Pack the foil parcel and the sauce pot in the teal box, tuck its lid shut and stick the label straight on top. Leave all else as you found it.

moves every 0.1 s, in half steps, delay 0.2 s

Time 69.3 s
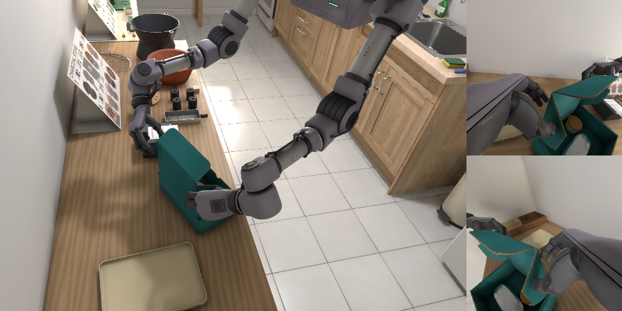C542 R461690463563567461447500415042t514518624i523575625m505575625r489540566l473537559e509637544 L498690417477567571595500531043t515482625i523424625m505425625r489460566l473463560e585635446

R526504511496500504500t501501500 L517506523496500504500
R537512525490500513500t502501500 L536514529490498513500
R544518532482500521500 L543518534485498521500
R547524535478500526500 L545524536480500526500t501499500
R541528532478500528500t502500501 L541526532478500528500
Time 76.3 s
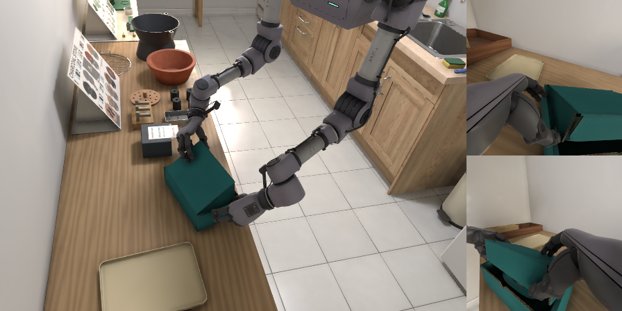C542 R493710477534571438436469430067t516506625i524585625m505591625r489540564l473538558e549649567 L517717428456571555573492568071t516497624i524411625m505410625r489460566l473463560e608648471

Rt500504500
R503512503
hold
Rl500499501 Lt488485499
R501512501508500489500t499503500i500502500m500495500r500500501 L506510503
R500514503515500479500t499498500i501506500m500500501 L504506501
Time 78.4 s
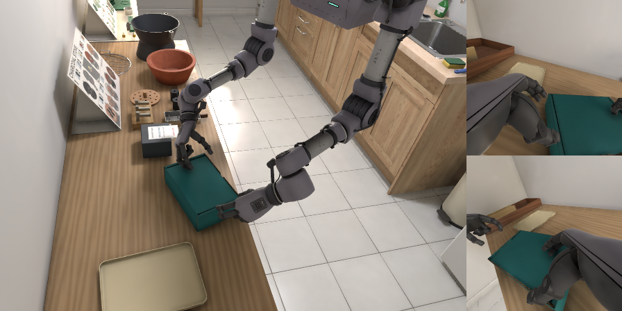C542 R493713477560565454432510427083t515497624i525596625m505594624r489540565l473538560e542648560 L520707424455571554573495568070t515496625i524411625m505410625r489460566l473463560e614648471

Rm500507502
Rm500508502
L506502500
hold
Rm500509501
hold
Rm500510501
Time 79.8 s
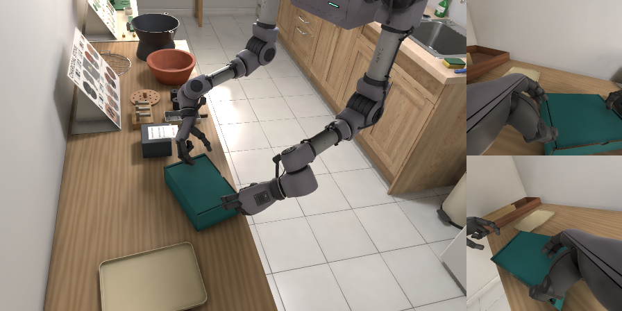C542 R493708479560567456433512427065t515507624i524587625m505586626r489540565l473538560e544649561 L522705431452571552577506564052t515488624i523421625m505420625r489460566l473463560e619649476

R436438465504476530500t501512498i500494499m500493498r500500499l500500499 L516478575480520528500t500497500i500503500m500505500
R436440465504476530500t501500500i500498500m500497500r500500501l500501500 L515480571483518528500t500497500
R439440465504478530500t500502500i500495500m500496500l500500501 L515484559486514523500t500497499i500503499m500503499
R440442466503478528500t500506500i500496500m500497500r500499500l500499500 L509488542492512517500t500501500i500501500m500501500
R450450471502482524500t500499500i500499500m500500501r500499500l500499500 L506494523t500499500
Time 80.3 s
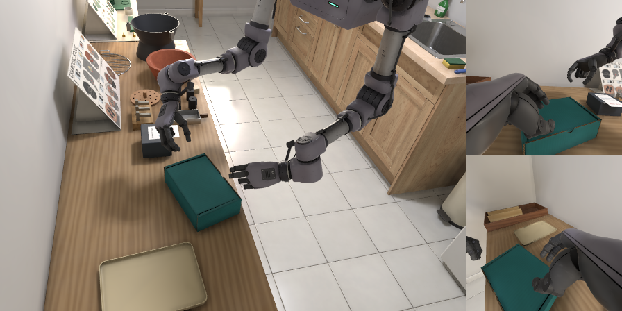C542 R477691472550581469446501416042t515520624i523577625m505576624r489540565l473538559e533646552 L526699451443566548581536547031t515477624i522431625m505431625r489460566l473463560e630648488

R465466479502486518500t500499500i500499500m500500501 Lt501493499i500503500m500503500r500500499l500500499
R483484492t500498500i500501500 L500500500500500500500t500499500i500499500m500499500r500499500l500499500
Li500499500m500499500r500500501l500500501
Lr500500501l500500501
Rr500501500
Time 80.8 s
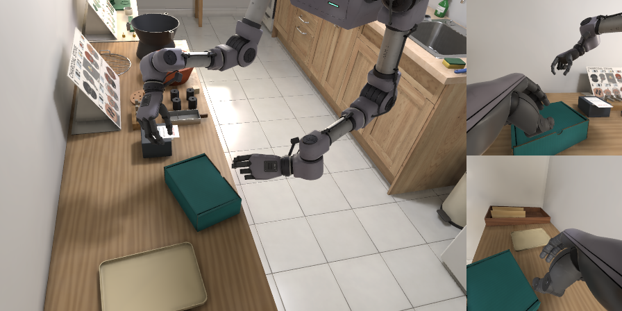C542 R466680466538589477459494409041t515519624i523574625m505575626r489539566l473537559e524642543 L527697456440564548580544541025t515473624i522433625m505432625r489460566l473462559e633647490

hold
hold
hold
L497500500
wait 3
B500499500
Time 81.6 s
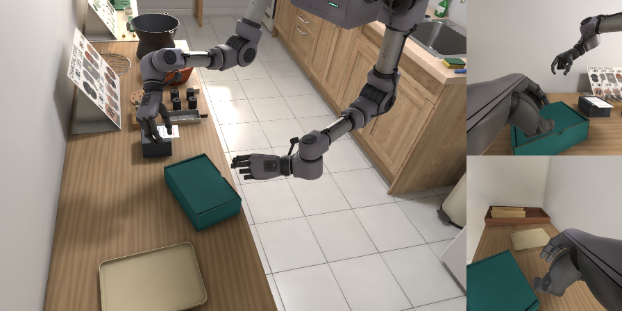C542 R466681466538589477458494409041t515519624i523575625m505575626r489540566l473537559e524642543 L527697457440564548580544541028t515475624i522432625m505432625r489460567l473462560e632647490

B501492501
R500500500 B502481502
B503468503
L497502503 B504458505
B506448506
B507441507
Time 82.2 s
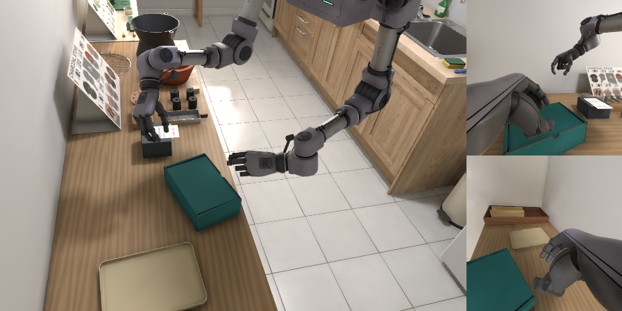C542 R461681470538589477459494409041t515519624i523575625m505575626r489540566l473537559e519642548 L523697461440564548580544542028t515475624i522432625m505432625r489460567l473462560e628647495

B507435507
B507432508
B507433507
B507434508
B507440507
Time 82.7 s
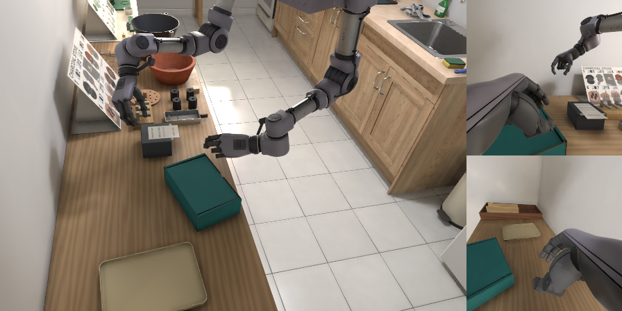C542 R440681489539589478461494408041t515519624i523575625m505575626r489540566l473537559e496642568 L502697481439564546579544544028t515475624i522432625m505432625r489460567l473462560e606647518

B506447506
B505455505
B503464504
B502476503
B501488502
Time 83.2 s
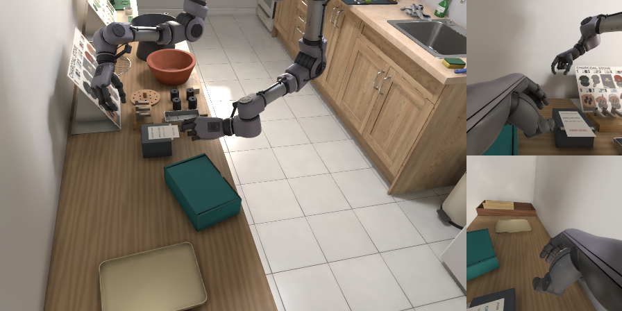C542 R419680507539589479463494407041t515519624i523575625m505575626r489540566l473537559e473642587 L481697501438564545578544545028t515475624i522432625m505432625r489460567l473462560e585647540

hold
hold
hold
hold
L503500511494502506500
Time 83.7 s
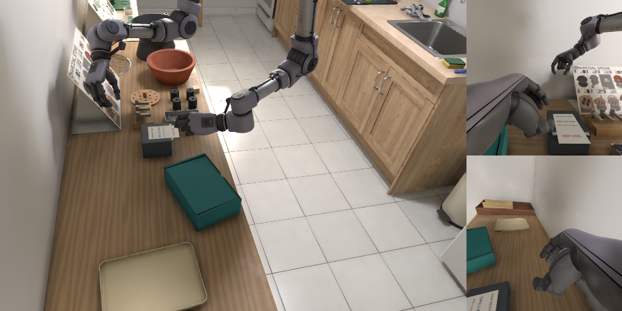C542 R415681510540589479464494407041t515519624i523575625m505575626r489540566l473537559e469642591 L477697504437564544577544546028t515475624i522432625m505432625r489460567l473462560e580647544

L506498523489506511500
L510498535483508517500
L512498542479510521500
L513498547478512523500
L513498547478512523500
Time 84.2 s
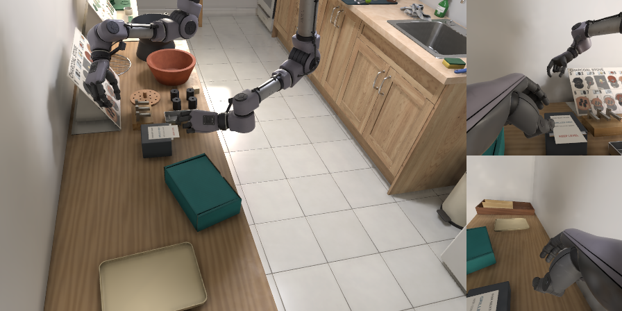C542 R415680510540589479464494407041t515519624i523575625m505575626r489540566l473537559e468642591 L478697510433562541575555538028t515475624i522432625m505432625r489460567l473462560e583646546

L513498547476512524500
L512498545479512524500
L509496537482510521500
L507498527486506514500
L504500516493504507500
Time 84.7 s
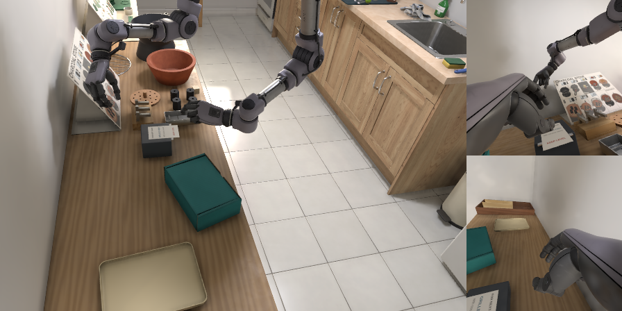C542 R415681511540589479464494407041t515519624i523575625m505575626r489540566l473537559e468642591 L481696521425555536564575517028t515475624i522432625m505432625r489460567l473462560e586645548

hold
hold
hold
L500500500
hold
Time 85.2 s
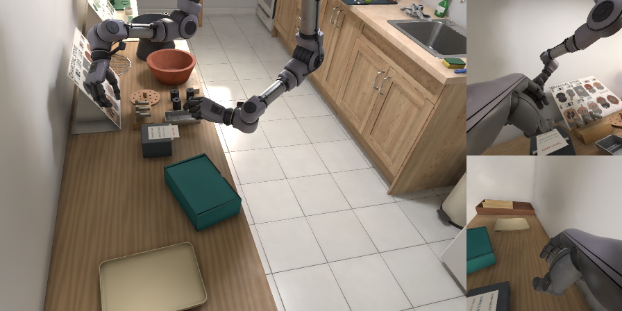C542 R415681511540589479464494407041t515519624i523575625m505575626r489540566l473537559e468642591 L482696524423553535560579513028t515475624i522432625m505432625r489460567l473462560e586645548

L497510500
L491530497
L484554496499500501500
L479574493
L473578493
L469568492
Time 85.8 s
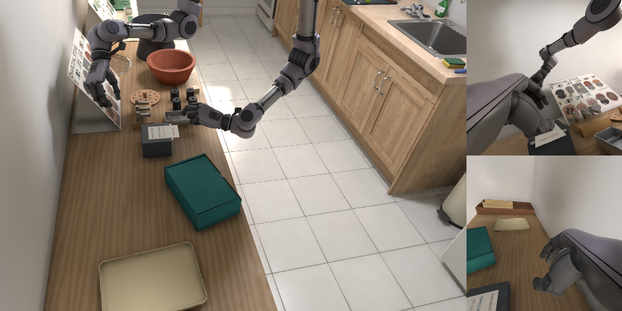C542 R415681511540589479464494407041t515519624i523575625m505575626r489540566l473537559e469642591 L480704524423553535560579512028t515475624i522432625m505432625r489460567l473462560e582647545

L466544492
L466524492
L466510495
L472506495
L482504496
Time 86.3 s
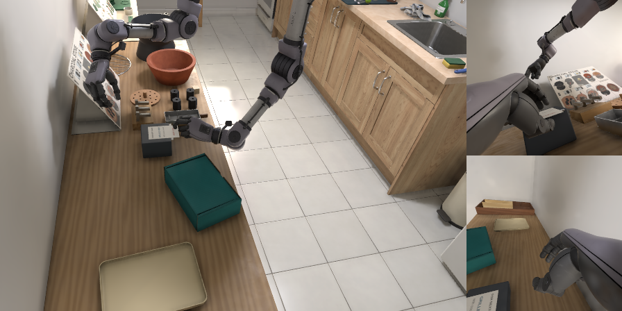C542 R415681511539589479464494407041t515519624i523575625m505575626r489540566l473537559e469642591 L471716522423553535560579512028t515475624i522432625m505432625r489460567l473462560e565649533

hold
hold
hold
hold
hold
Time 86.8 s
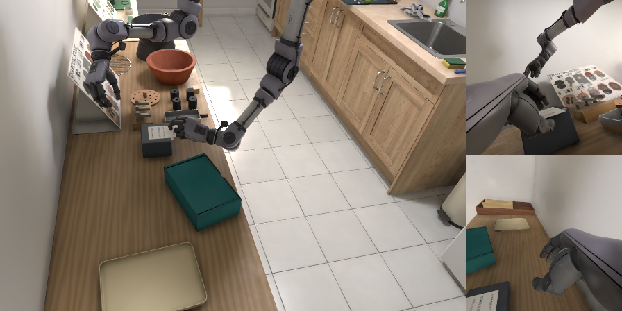C542 R415681511540589479464494407041t515519624i523575625m505575626r489540566l473537559e469642591 L468717521423553535560579512028t515475624i522432625m505432625r489460567l473462560e561649531

L501500499
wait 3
Lt500498500i500501500m500502500
Lt500495500i500505500m500505500
hold
Lt500496500i500505500m500505500
Lt500496500i500505500m500505500
Li500505500m500505500
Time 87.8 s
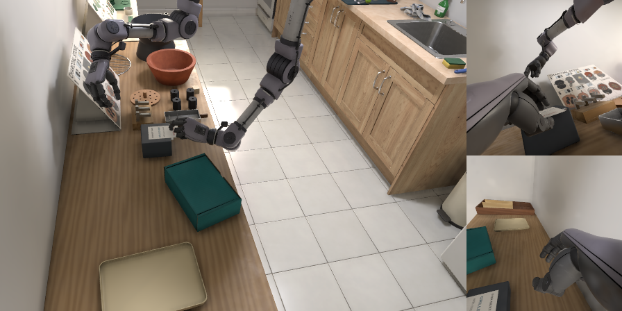C542 R415681511540589479464494407041t515519624i523575625m505575626r489540566l473537559e468642591 L468717521423553535560579512019t515470624i522436625m505436625r489460567l473462560e561649530

Lt500496500i500505500m500505500
Lt500496500i500505500m500505500
Lt500496500i500505500m500505500
Lt500496500i499506500m500505500
Lt500496500m500501500
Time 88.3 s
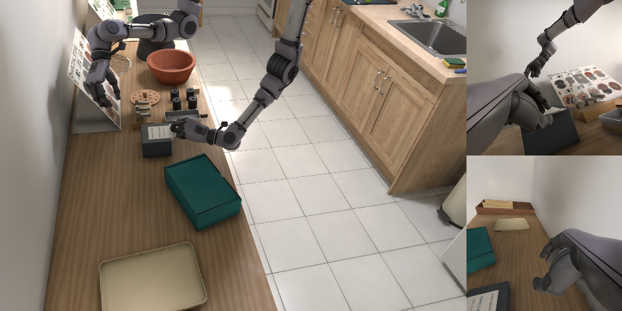C542 R415681511540589479464494407041t515519624i523575625m505575626r489540566l473537559e468642591 L468717521423553535560579512006t515465624i521444626m505444625r489460567l473462560e561649530

Lt500496499i500502499m500503499r500500499l500500499
Lt501491497i500503498m500505497r500500497l500500497
Lt502487495i500505497m500508495
Lt501489496r500500497l500500497
Lt501489496i500506498m500510495r500500497l500500498
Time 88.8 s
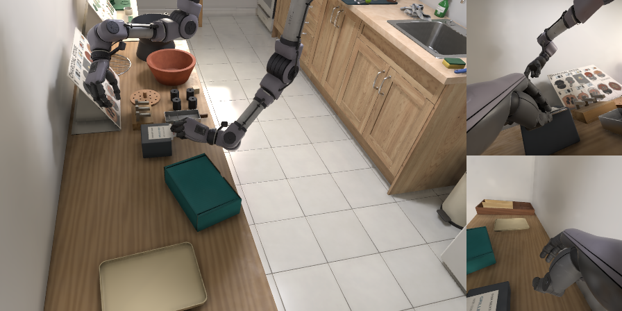C542 R415681511540589479464494407041t515519624i523575625m505575626r489540566l473537559e468642591 L468717521423553535560579512000t515462624i521448625m505445626r489460565l473462559e561649531

Lr500500497l500500498
Lr500500497l500500498
Lr500500497l500500498
L503500500l500499498
L503492500r500499497l500499498
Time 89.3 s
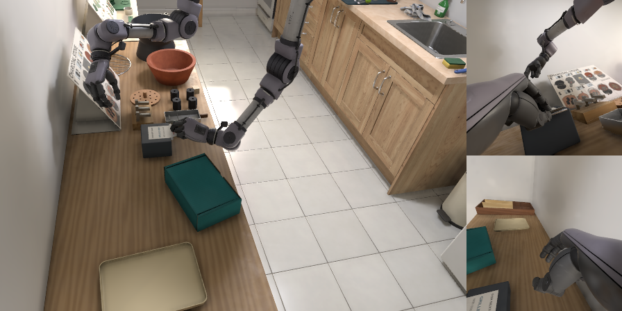C542 R415681511540589479464494407041t515519624i523575625m505575626r489540566l473537559e468642591 L468716521423553535560579512000t515460623i521449625m505445625r489460560l473462555e561649530

L504482501
L506470503
L506460503500500497500m500506497r500499499l500499499
L500444500t501491497m500503499r500498499
L499430499l500499499
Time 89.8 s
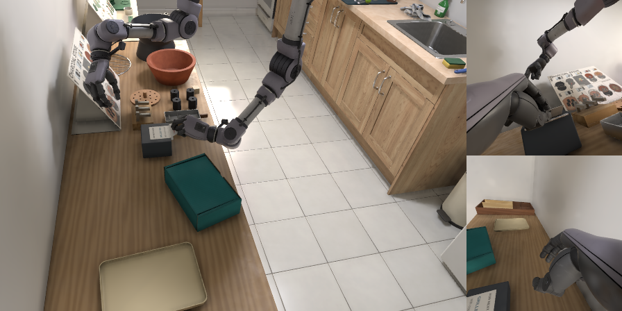C542 R415681511540589479464494407041t515519624i523575625m505575626r489540566l473537559e468642591 L469712521423553535560579512000t515460623i521449625m505449624r488459557l473461552e567649537

L503424497l500499499
L508422494m500504498
L520422483
L534428474t502490497
L546430464t502489496m500505498
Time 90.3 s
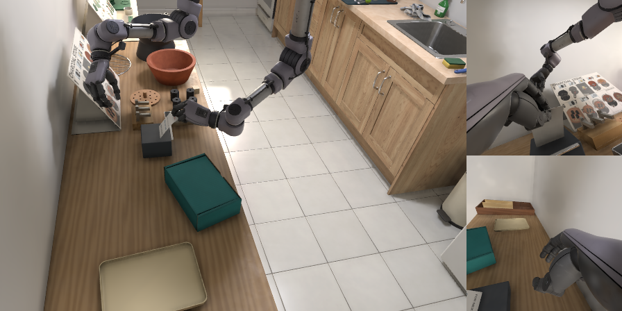C542 R415681511540589479464494407041t515519624i523575625m505575626r489540566l473537559e468642591 L470695520424554535561578512000t515460623i521449625m505449624r488457556l472460551e575648546

L546436462
L522456472
L491482486
L483496497
hold
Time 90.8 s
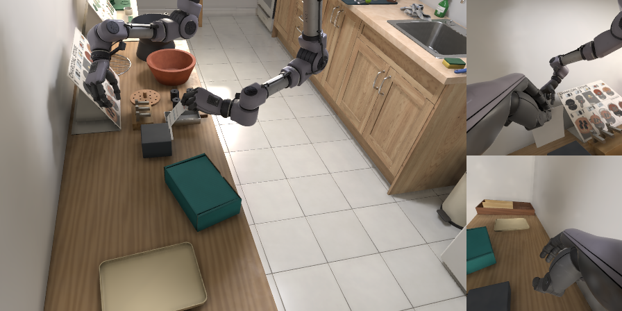C542 R416681510540589479464494407041t515519624i523575625m505575626r489540566l473537559e468642591 L478678512424554535561578512000t515460623i521449625m505449624r488457556l472460551e587646544

hold
hold
B501501501
B504504509
B511509523
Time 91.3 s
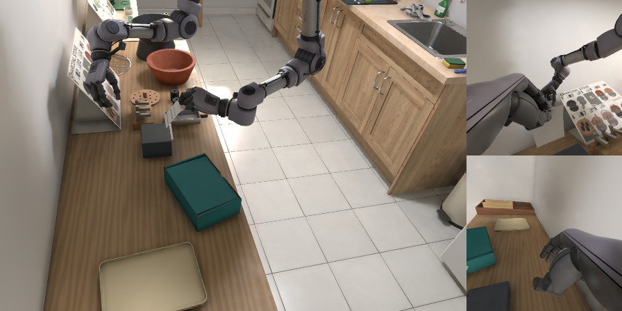C542 R415681511540589479464494407041t515519624i523575625m505575626r489540566l473537559e468642591 L477678512423554535561579512000t515460623i521449625m505449625r488457556l472460551e587646544

L500500497 B520515540
B528521554
B533525565
B535527570
B535528572
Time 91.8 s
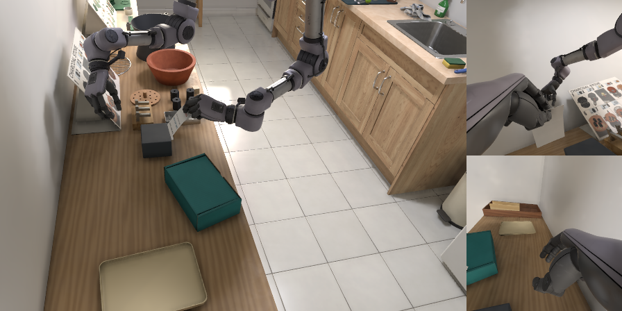C542 R423681484542589484476494403041t515519624i523575625m505575626r489540566l473537559e466642567 L484678494420554525559579520000t515460623i521449625m505449625r488457556l472460551e590646538

B533527569
B530524562
B525519551
B518513535
B509507519
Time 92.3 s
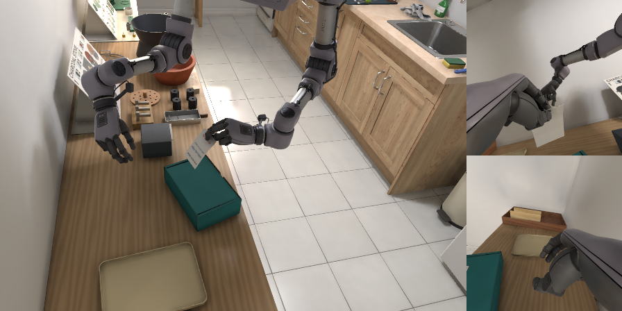C542 R448680438545589495500494400041t515519624i523575625m505575626r489540566l473537559e469642530 L505678462416554505552579533000t515460623i521449625m505449624r488457556l472460551e596646531

hold
hold
hold
hold
hold
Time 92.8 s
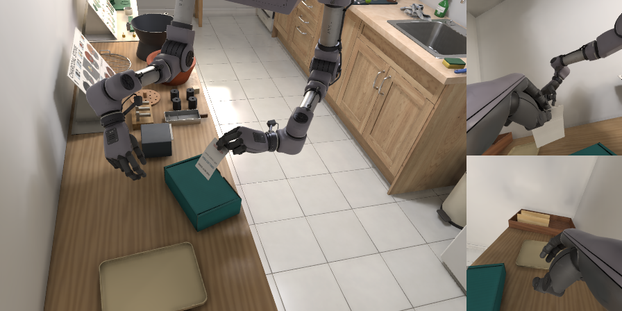C542 R455681430545589497505494400041t515519624i523575625m505575626r489540566l473537559e470642525 L510678457416554501550579536000t515460623i521449625m505449624r488457556l472460551e597646530

hold
R510510521503498497500 L500498506500504500500
R521520544504496496500 L496502507500508500500
R533534569508494494500 L472530503500510500500
R539540583511494491500 L443558495501508501500
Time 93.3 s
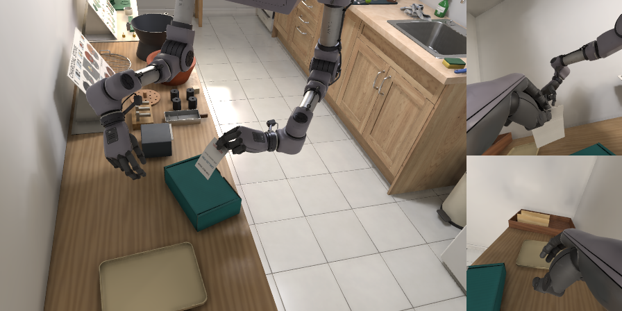C542 R455681431545589498506494400041t515519624i523575625m505575626r489540566l473537559e470643526 L510678457416554502551579535000t515460623i521449625m505449624r488457556l472460551e597646530

R542544592513492490500 L433560491501506501500
R544546594511492489500 L450548493
R544544592511492489500 L477526494
R544546592511492489500
R543546593513492490500
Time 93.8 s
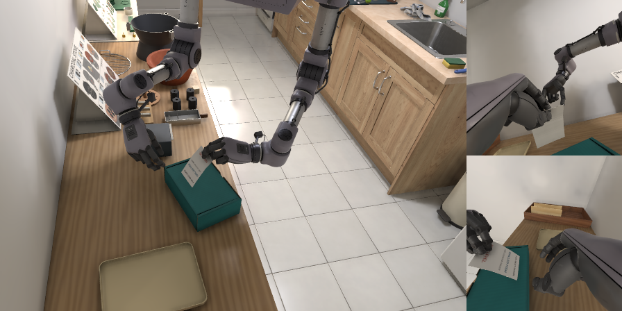C542 R466691453551585508511503401041t515519624i523575625m505575626r489540566l473537559e477648543 L498689456415553507552579533000t515460623i521449625m505449624r488457556l472460551e585648522

R542544589511492491500
R536536575510492493500
R529528556507494493500
R514514531
hold
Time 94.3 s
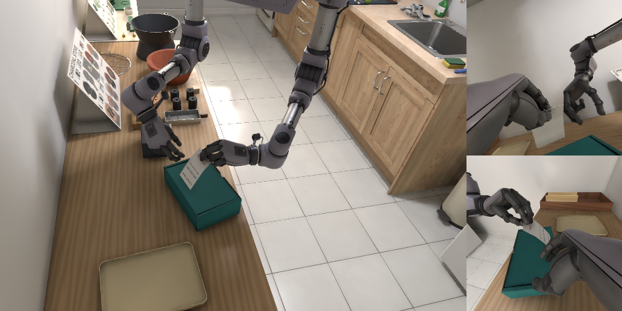C542 R477702476557580520518511402041t515519624i523575625m505575626r489540566l473537559e483649559 L498691456416553507553579533000t515460623i521449625m505449624r488457556l472460551e584648522

R499500499
hold
hold
hold
L499500501
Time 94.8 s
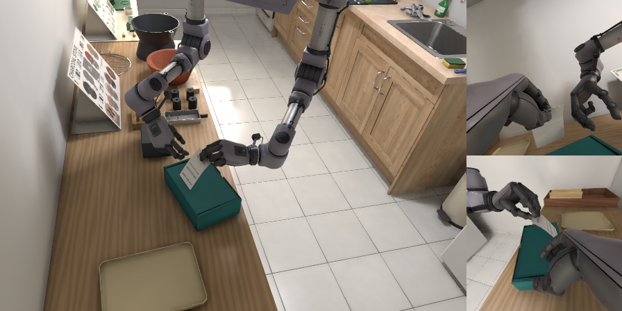C542 R479704480558578522520512403041t515519624i523575625m505575626r489540566l473537559e483649562 L498691456416554507553579533000t515460623i521449625m505449624r488457556l472460551e584648522

hold
L499500501
Li499507497m500503498
hold
hold
L501508499
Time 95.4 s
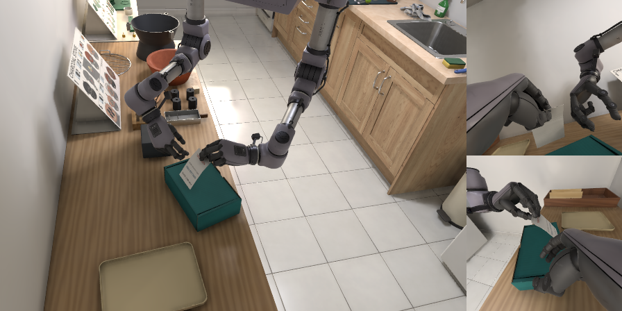C542 R479704480558578522520512403041t515519624i523575625m505575626r489540566l473537559e483649562 L497691456416554507553579533000t515460623i521449625m505449624r488457556l472460551e584648522

L503518497
L503524497
L504528499
L503528500
R501500499 L503524500
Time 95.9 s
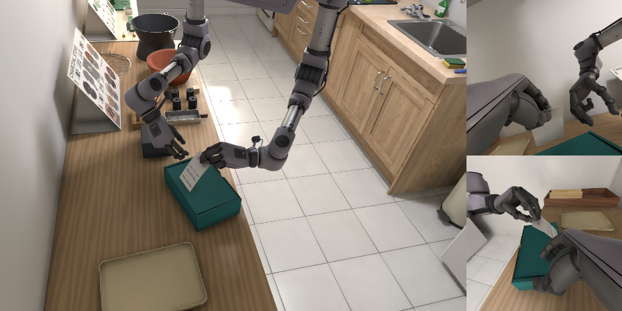C542 R479704480558578522520512403041t515519624i523575625m505575626r489540566l473537559e483649562 L498694456416553507553579533000t515460623i521449625m505449624r488457556l472460551e584649520

R506504489 L506526503
R513508476 L513530507
R518512462 L517530508
R522514452 L520530511
R524514448 L518532513
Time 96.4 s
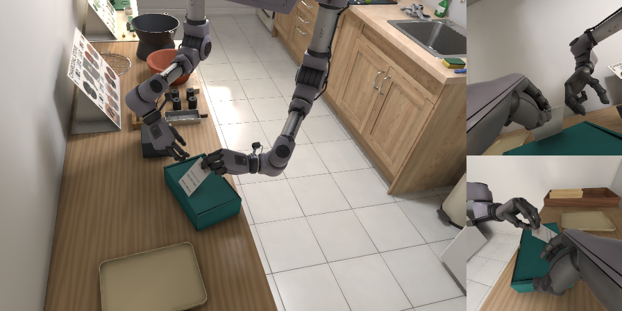C542 R480705478558578522520512403041t515519624i523575625m505575626r489540566l473537559e484649559 L499701456416553507553579533000t515460623i521449625m505449624r488457556l472460551e584649516

R525514446 L517534511501502499500
R524518448 L514534508503502497500
R522520452500500500500 L513532507501500496500
R515522467 L510528507501500496500
R507524484 L509522506
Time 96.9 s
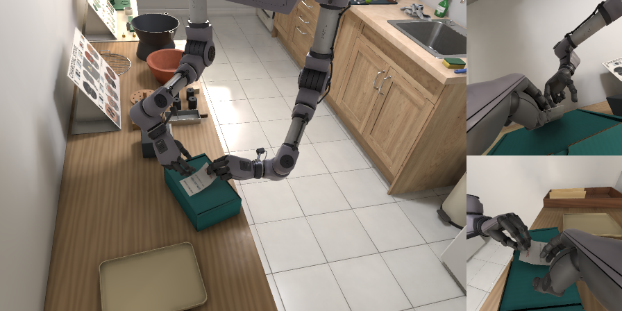C542 R486709464559578522520512403041t515519624i523575625m505575626r489540566l473537559e488648545 L504709459416554508553578533000t515460623i521449625m505449624r488457556l472460551e585649512

R501522496 L504512504501500499500
R501516499
R500512503m500501500 L500500500
hold
Rm500504501
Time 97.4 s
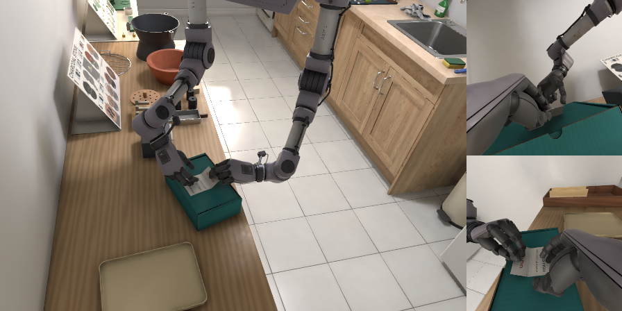C542 R488714459559578522520511403039t515519624i523575625m505572624r489540566l473537559e488647539 L506714460417556508555577534000t515460623i521449625m505448625r488457556l472460551e585649510

Rm500505502
Lt501492497i500505498m500503499
Rm500506503 Lt500497499i500502499m500501499
Rm500507503 Lt500501500i500499500m500499500
hold
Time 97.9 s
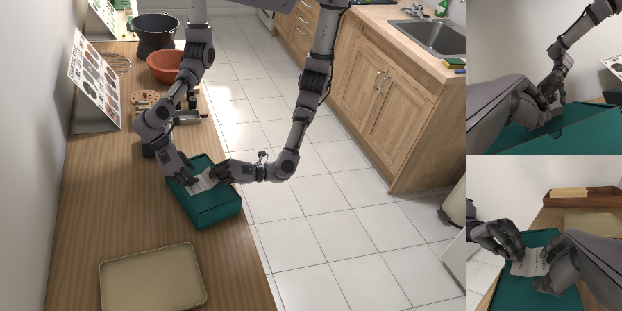C542 R489714459559578521520511403039t515519624i523575625m505571623r489540566l473537559e488647539 L506714460417556508555577534000t515460623i521449625m505448625r488457556l472460551e585649510

Rm500508503 Lt500501500i500499500m500499500
Rm500509504 Lt500501500i500499500m500499500
Lt500503500i500497500m500497500
Rm500510504 Lt500508500i501492500m500493500r500501503l500501502
Lt500509500i501492500m500493500r500502506l500501504
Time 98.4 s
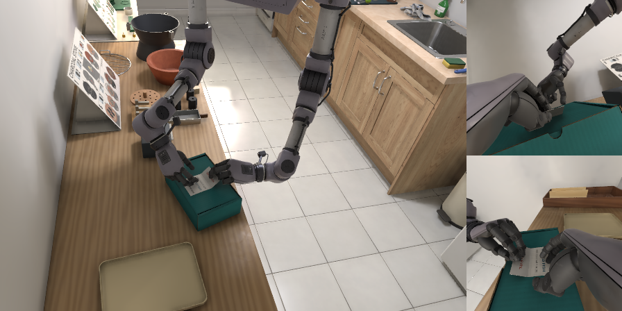C542 R488714459559578521520511403039t515519624i523575625m505572624r489540566l473537559e488647540 L506714460417556508555576534000t515462624i521447625m505446625r488457556l472460551e585649510

Rm500511504 Lt500508501i501494501m500495501r500503507l500501504
Rm500512504 L504500504t500505501r500502506l500501505
L518502513r500501504l500501504
Rm500513503 L536500524501500499500r500500503l500501504
Rm500513503 L541486527504500493500t502504500
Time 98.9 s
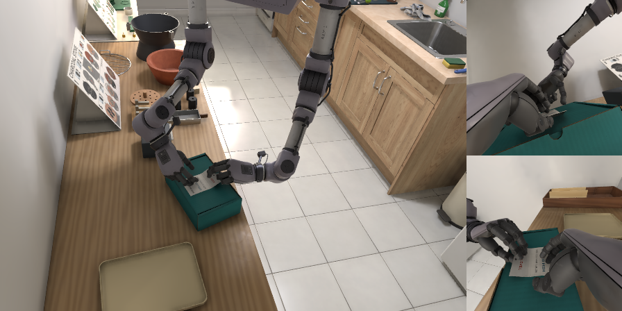C542 R488714459559578521520511403039t515519624i523575625m505572625r489540566l473537559e488647540 L506714460417555508555577534017t514470624i522438625m505438625r489460564l473461557e586649511

Rm500512503 L537470522506500489500
Rm500512503 L524464515508500489500t504502500
L518468510507500490500t505499500
L513480507t505497500
Lt502497500
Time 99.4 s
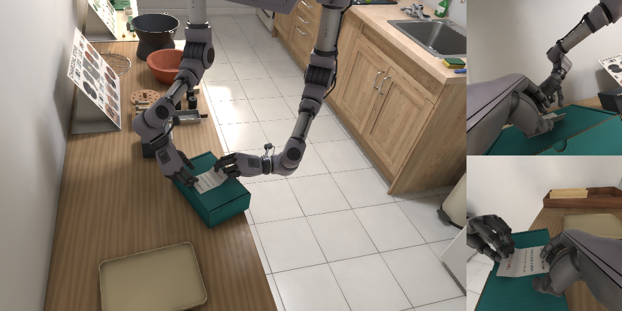C542 R488713459559578521520510403041t515519624i523575625m505576626r489540566l473537559e488647540 L512709464421560510559572537021t514475625i522438626m505438626r489460566l473462559e593648523

Lt500497500
Rm500509502
Rm500508502 Lt499498500
hold
Lt499499500
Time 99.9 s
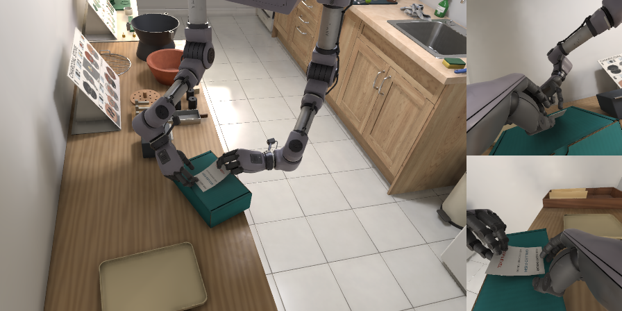C542 R488713459559578520520510403041t515519624i523575625m505576626r489540566l473537559e488647540 L513707465422562511561570537017t517471625i522438626m505438626r489460566l473462559e594647524

Rm500507502 Lt499499499
Lt499499499
L500502503503500497500
Rm500506502 L503504506506498491500t499501500
Rm500506503 L506506508508496489500
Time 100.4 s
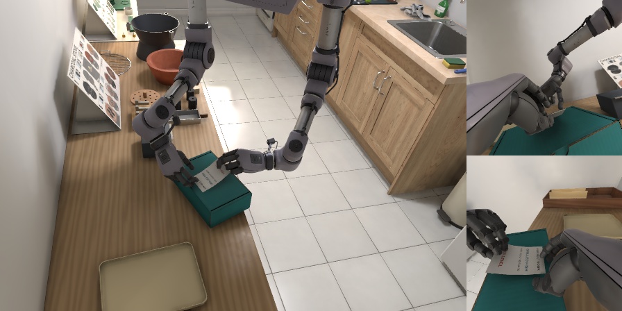C542 R488713459559578520520510403041t515519624i523575625m505576625r489540566l473537559e488647540 L513707465422562511561570537015t516469624i522438626m505438626r489460566l473462559e594647524

L507506507510496487500
Rm500505503 L507506507508496486500
L506506506507496487500
L506508508508496489500
Rm500505502 L506506506508496489500t499501501
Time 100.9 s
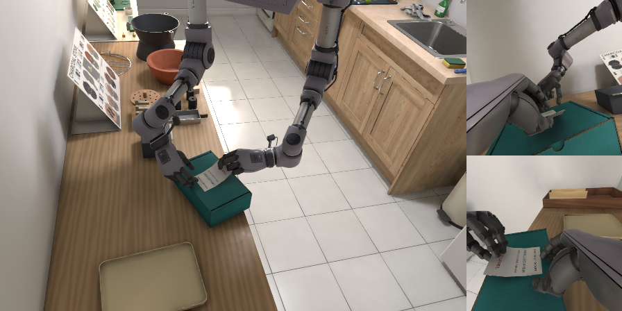C542 R488713458559578520520510403041t515519624i523575625m505575626r489540566l473537559e488647540 L515709466429569513567560544016t515469624i522438626m505438626r489460566l473462559e594646530

L506506506507496487500
L506506508508496486500
L506508508508498489500
L503504506504498493500t501500500
Rm500504501 L501502501
